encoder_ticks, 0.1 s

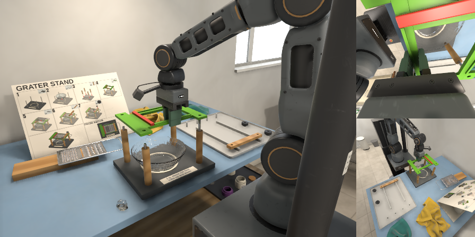R joints -19 -3 120 0 63 110, 380 108 1044, 0 0 -100, 100 -3 0, 16. Torso joints 472. Base. Camera -163 477 1305, 76 -54 -36, -59 -81 -2
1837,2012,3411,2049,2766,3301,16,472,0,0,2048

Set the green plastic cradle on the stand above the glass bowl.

1837,2014,3418,2049,2755,3301,0,472,0,0,2048
